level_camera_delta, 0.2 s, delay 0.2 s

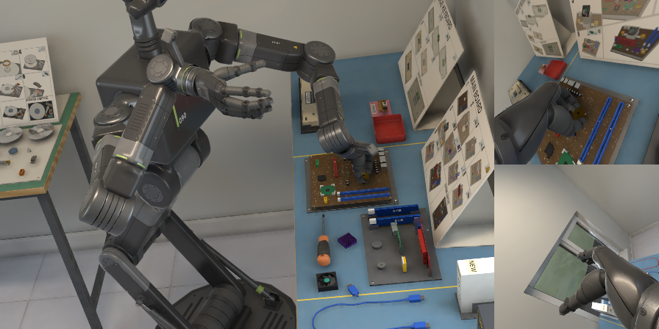R -96 784 1344, 100 -1 6, 6 5 -100, 96, tips 15 -12 123, 21 106 124, 4 106 125, -13 107 122, -28 104 102. L 111 1388 1774, 0 100 -1, -58 -1 -82, 10, tips 15 -29 124, 16 -64 125, 7 -44 64, -10 -41 57, -21 -41 51. Base. Camera 1435, -10 59 80, 99 16 0

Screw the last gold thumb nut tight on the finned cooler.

R500500500 L500500500500573499490t502488497i502513496m500499499r499499499l500499499 B500500500
